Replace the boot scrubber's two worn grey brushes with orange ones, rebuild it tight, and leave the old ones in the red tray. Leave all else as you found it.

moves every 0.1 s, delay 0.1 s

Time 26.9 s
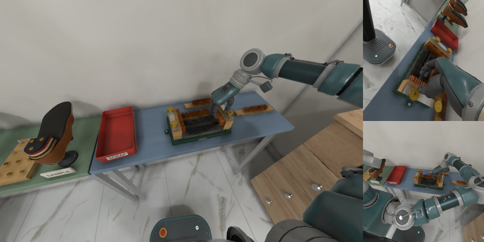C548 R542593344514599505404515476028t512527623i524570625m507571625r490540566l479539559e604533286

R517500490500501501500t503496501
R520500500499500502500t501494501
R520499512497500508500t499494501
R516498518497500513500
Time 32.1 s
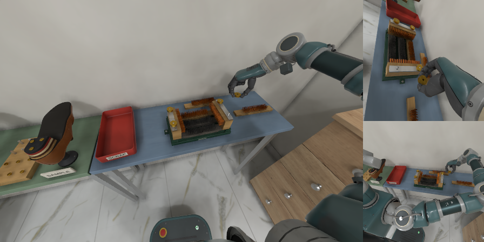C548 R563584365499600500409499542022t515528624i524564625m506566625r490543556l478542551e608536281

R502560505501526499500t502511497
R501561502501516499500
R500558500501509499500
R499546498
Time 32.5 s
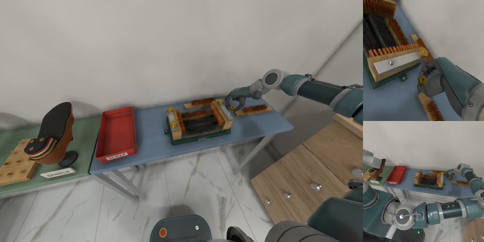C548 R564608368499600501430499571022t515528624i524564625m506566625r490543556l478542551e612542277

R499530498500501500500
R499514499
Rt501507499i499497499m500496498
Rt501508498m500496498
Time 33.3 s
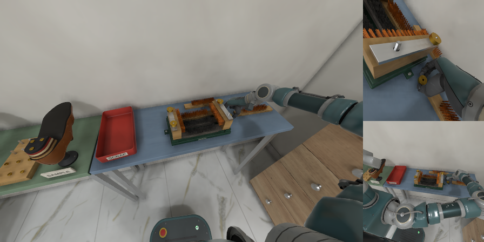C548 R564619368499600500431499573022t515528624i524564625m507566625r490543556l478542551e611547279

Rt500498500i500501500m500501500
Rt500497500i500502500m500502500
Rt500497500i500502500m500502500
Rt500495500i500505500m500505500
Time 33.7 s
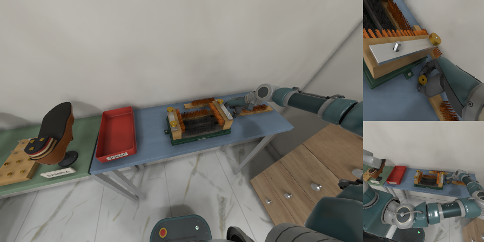C548 R564619368499600501431499573026t515526624i524566625m506568625r490543556l478542551e611547279

Rt500494500
Rt500494500i500504500m500504500
Rm500503500
Rt500497501i499502500
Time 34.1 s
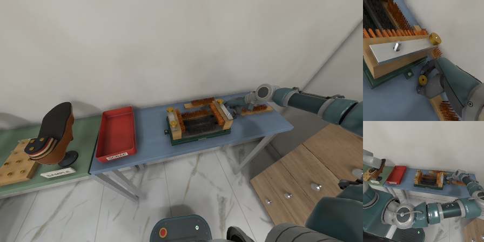C548 R564619368499600501431499573035t515522624i524570625m506572625r490543556l478542551e611547279

Rm500501500
Rt500501500r500497510l501497509
Rt500506499i500497500m500497500r500497509l501498508
R499499498t501511498i500494499m500495499r500499503l500499503
R499491498t501512498i500494499m500494499r500500497l500500498
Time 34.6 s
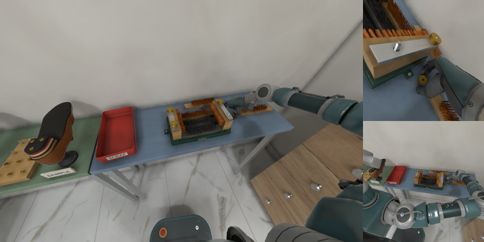C548 R564619368499600500431499573035t515522624i523571625m506573625r490540563l479539557e611547279

R498479499501501499500t500496501i501503501m500501501r500500502l500500502
R496461499501508499500t499491502i501505501r500500502
R494450499500517500500t499491502m500503501r500500502e504488490
R491453499500526500500t500497500m500501500r500500502e503488491
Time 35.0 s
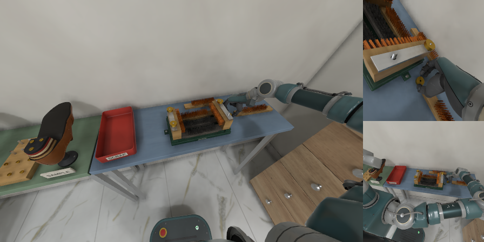C548 R564611368500600501434499575031t515524624i524571625m507571625r490540564l479539559e612544277

R489462500500532500500e500490497
R488469500500536500500e497493503
R487474501500540500500e493491510
R487478501500543500500
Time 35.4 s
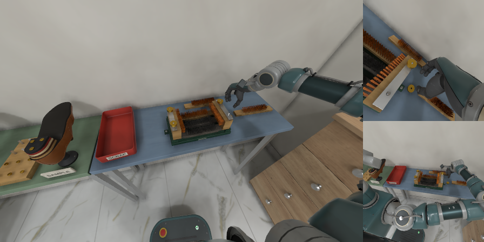C548 R560594368500600501471499596035t515522624i524572625m507572625r490540566l479539559e613540275

R485481501500546500500
R484485500500551500500e470475533
R483488500500554500500e461474539
R483491501500556500500e454478542
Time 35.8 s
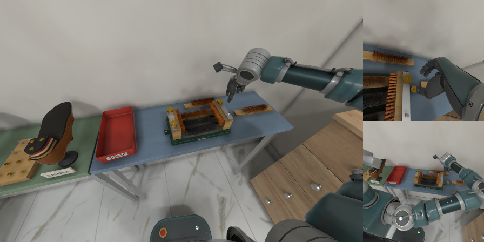C548 R555587368499600501535499594035t515522624i524572625m507572625r490540566l479539559e605532285

R484497500499555500500e451486541
R484503500499553500500e450494538
R487509499499543500500e459501530
R491513499499527499500
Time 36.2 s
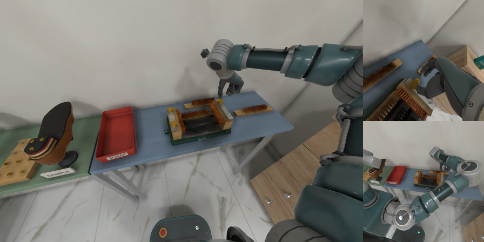C548 R549585369499600502591500542035t515522624i524572625m507572625r490540566l479539559e586526300

R497516498500513500500
R499517498500504500500
R499513499
R498506499
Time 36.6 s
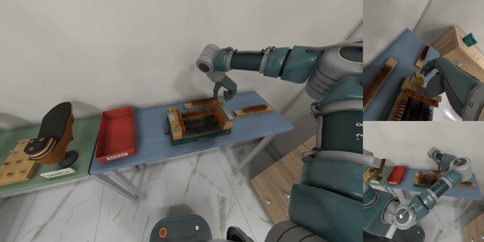C548 R547591369500600501598500517035t515522624i524572625m507572625r490540566l479539559e579528305

hold
hold
hold
Rt500505500i500495500m500495500
R499500498
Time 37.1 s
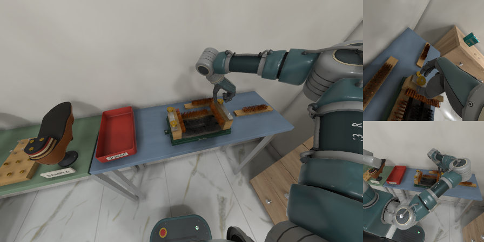C548 R546593369500600501598500518035t515522624i524572625m507572625r490540566l479539559e579529306

R499500498500499500500i500495500m500495500
R499500497500497500500t500503500i500496500m500496500
R499500498500492500500i500499500m500499500
R499500498500487500500t500509498i499496499m500496498r500500498l500500498
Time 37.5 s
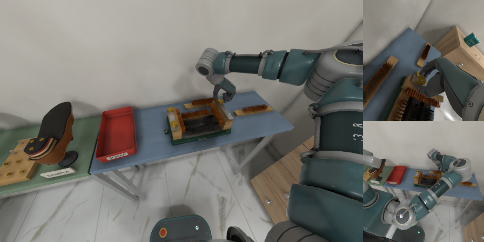C548 R546593368500600501598500520025t516526624i524566626m507566625r490540566l479539559e580529306

R499499499500477500500t501516496i499493498m499493497r500500497
R500499499500466500500t501518495i499491497m499492497l501500497e524499483
R500499499500456500500t500514496r500500497
R500499498500449500500t500516496r500500497l501501498
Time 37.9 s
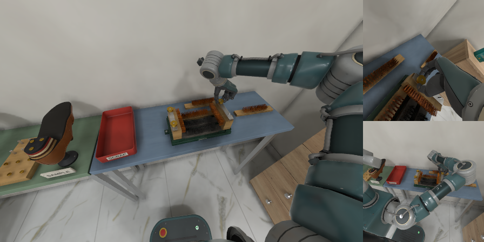C548 R546593368500600501587500549022t516528624i524565625m506565625r490540563l479539557e586529301

R499499498500446500500t500518494i499490497m500492497r500500497l500500498e539510468
R499499498501446501500t500520494m500491497r500500497l500500498
R499499498501448501500t500521493i498488497r500500497l500500498
R499499498500450500500m500490496l500501498e524516475
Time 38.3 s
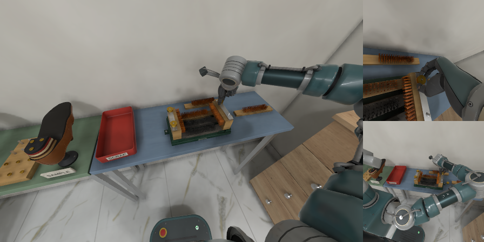C548 R546593368500600500531500595021t516528624i524565625m506565625r491540560l479540555e601533289

R499499499500453500500r499501498l500501498
R499499499500456501500
R500499498500459501500e506509494
R499499498500460501500r500501499l500501499
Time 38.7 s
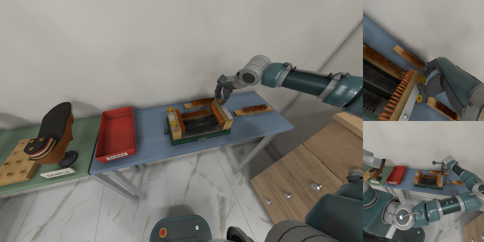C548 R546593368500600500464500593021t516529624i524565625m506565625r490541557l479541552e608538282

R499499499500459500500
R499499499500457500500
R499500499500453500500t500518495i499489497m500490497r500502499
R499500498500449500500t500519494m500490496e478507529
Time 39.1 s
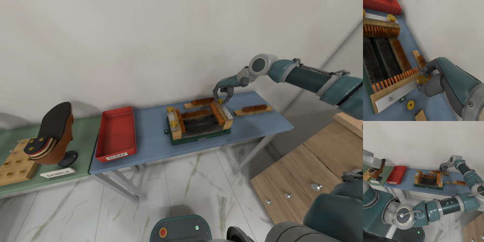C548 R546593368500600500419500558021t515529624i524565625m506565625r490541557l478542551e607542285

R499500498500447500500t500520493i498489496
R499499499500446500500t501519494i498490497
R499500499500445500500t502518494i498491497m500491496
R499500499500445500500t502520494m500490496e450502538
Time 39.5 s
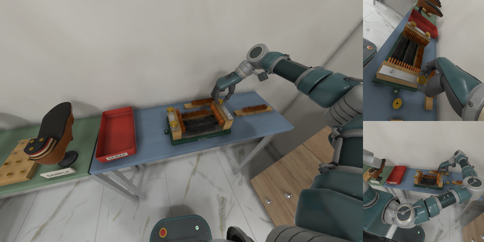C548 R546593368500600501401500488021t514528624i523564625m506565625r490543556l478542551e596545298

R499500498500457500500t502521493i499490496
R499499498500478499500i499490497
R499499498500493499500
hold
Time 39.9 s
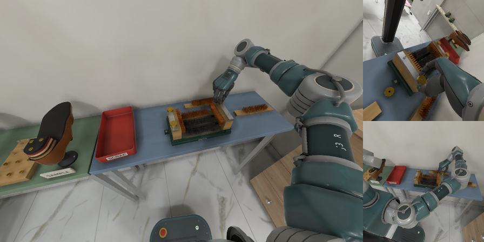C548 R546593368499600501423499436021t515528624i524564625m506564625r490543556l478542551e582545308

hold
R499499498500505499500t501511497i499495498m500495498
R499499498500512499500t499500500i500501500m500499500
R500499498501529499500t500499500m500501500
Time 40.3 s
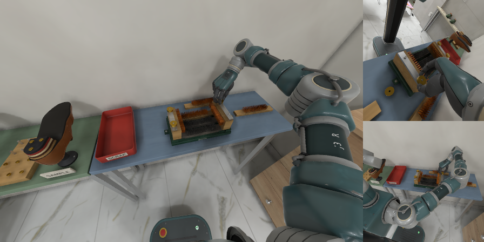C548 R546593368499600500423499436022t515527624i524563625m506564625r490543556l478542551e581545308

R500499498501541500500t501499500i500502500m500502500e537497474
R500499498500531500500t501499500i500502500m500502500
R499499499500514500500t501498500i500503500m500502500
Rt500498500i500503500m500502499
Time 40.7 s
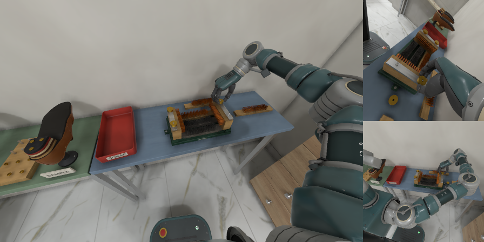C548 R546593368499600500404499474027t515525624i524565625m506568625r490543556l478542551e592545301

Ri500503500
Rr500499502l500500503
Ri500502500r500498506l500499504
R501499499r500499504l501497504
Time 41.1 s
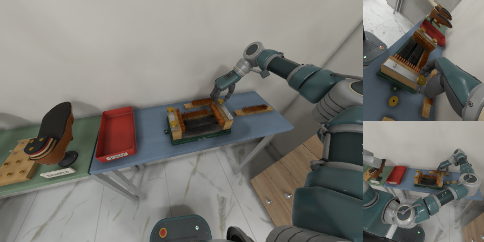C548 R546593368499600500403499477031t515524624i524569625m506570625r490543556l478542552e593545300

R501499499m500501500r500497504l501498504
Rr500498504l500500503
Rm500500501l500500503
hold
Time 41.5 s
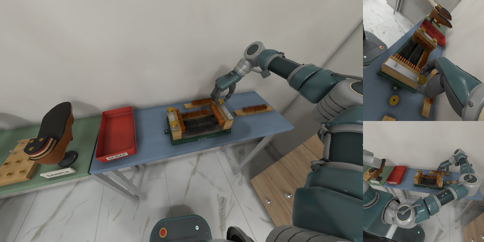C548 R547593368499600501403499477032t515523624i524570625m506571625r490539563l479539557e593545300

Rr500501501
R493500502501500496500r500501501
R483502507503500490500r500501501
R475502508504500488500r500500501
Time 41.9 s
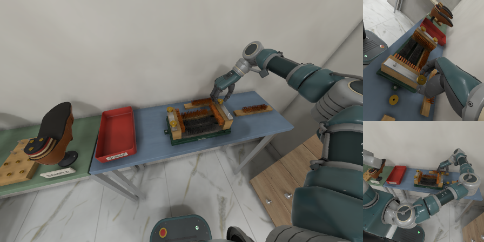C548 R545593369503600501403503477032t515523624i524570625m506570625r490540565l478539559e592544300

R473501502502500492500
R478500492501499496500
R485500482t502508500l500500501
R495499477t505509500
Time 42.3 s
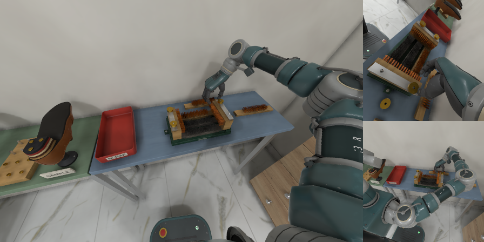C548 R537594369514599505404514476037t510518624i524570625m506570625r490540566l478539559e588542303

R506499477t509507500
R516500483t512503501e515500488
R521501494t509498501e510500491
R519501505t505495501
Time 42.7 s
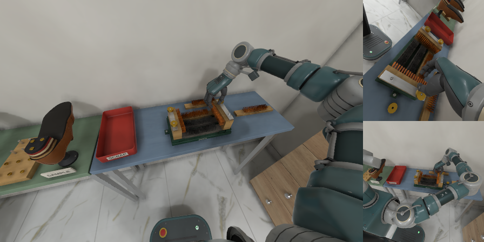C548 R540594363514599505404515476026t517529624i524570625m506570625r490540566l478539560e594542299

R511500515t500495500
R501499518t496496500
R492499518t493497500
R484499512t492500500
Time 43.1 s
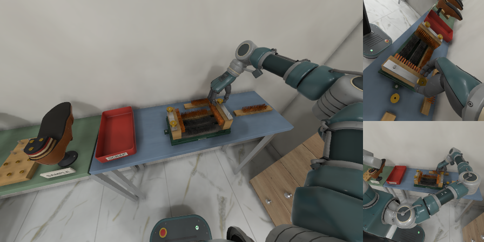C548 R544594368513599504404514476034t521521625i524570625m506570625r490540566l478539560e592542301

R478499503t493504499
R479499492t495507499
R485499482t499509499e507497494
R495498478t503509499e514497488
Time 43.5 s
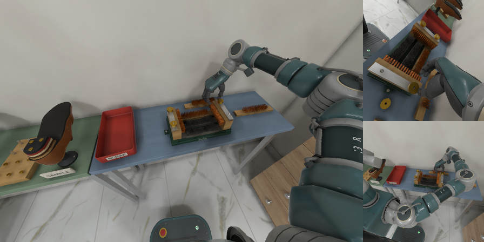C548 R537594369514599505404514476036t508519624i524570625m506570625r490540566l478539560e588542303

R506499478t507507500e517500486
R515500484t509501500e515502488
R520501494t508497501e509502493
R519501505t506493501
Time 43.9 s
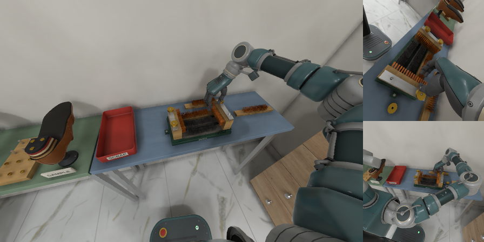C548 R540594363513599505404514476023t514532622i524570625m506570625r490540566l478539560e594541299

R513501514t502490502
R503500519t498489502
R492500519t495491502
R484499513t493495501
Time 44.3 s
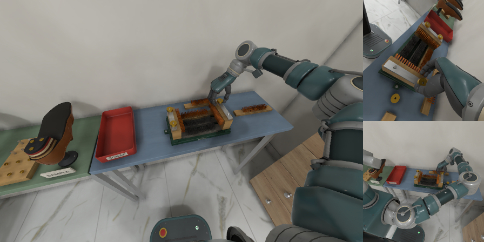C548 R544594369513599504404514477034t522521625i524570625m506570625r490540566l478539560e592542301

R479499503t492501500
R480499492t494506499
R484499482t497509499
R494498477t502511499e513498490
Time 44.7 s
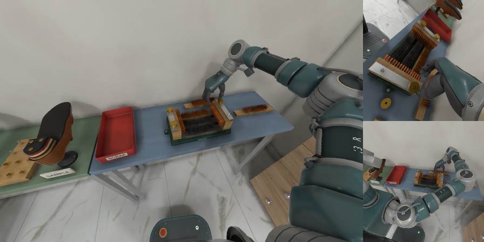C548 R537594369514599505404514476041t508514625i524570625m506570625r490540566l478539560e588542303

R505498477t508511500e517496485
R515499483t513506500
R522500492t514499501
R520502504t509494501
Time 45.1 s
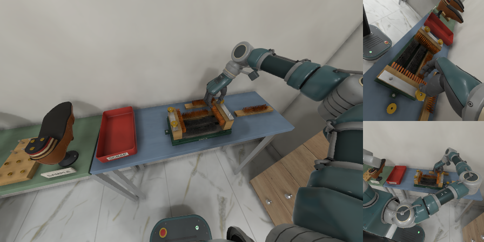C548 R540593363513599505404514476023t513532622i524570625m506570625r490540566l478539560e594541299

R514502515t504491502
R502500519t501493502
R491499518t497494501
R483499512t494496501
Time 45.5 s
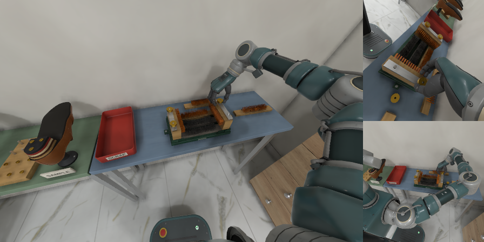C548 R544594368513599504404514476033t523522625i524570625m506570625r490540566l478539560e592542301

R479499503t493501500
R479499492t493507499
R484499482t496511499e507497494
R493499477t502514499e513496489
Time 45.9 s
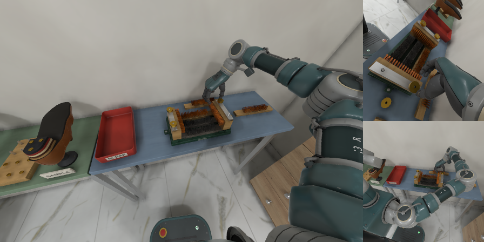C548 R537594369514599505404514476042t509513625i524570625m506570625r490540566l478539560e588542303

R505499476t509514499
R515500482t513508500
R521500493t511501500
R519501505t507495501
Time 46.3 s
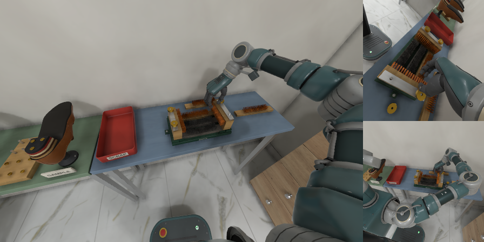C548 R540593363513599505404514476023t515533622i524570625m506570625r490540566l478539560e594541299

R513501514t503492502
R503501518t499491502
R492500518t496494501
R483499512t495498500
